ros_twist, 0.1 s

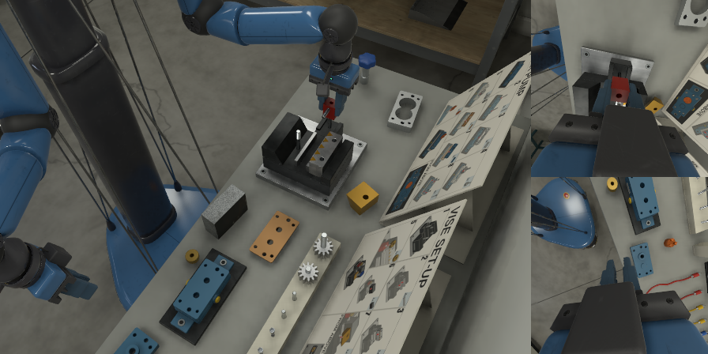R 336 -347 164, 17 31 -93, 99 -3 17, 16. L 423 289 134, 0 -1 -100, 99 15 0, 30. Base. Camera 838 -377 973, -40 41 -82, 77 63 -6

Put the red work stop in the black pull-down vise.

right_twist: {linear: {x: 0.000, y: 0.000, z: 0.000}, angular: {x: 0.00, y: 0.00, z: 0.00}}
right_gripper: {position: 0.016}
left_twist: {linear: {x: 0.002, y: 0.000, z: -0.027}, angular: {x: 0.00, y: 0.00, z: 0.00}}
left_gripper: {position: 0.000}
cmd_vel: {linear: {x: 0.000, y: 0.000}, angular: {z: 0.00}}
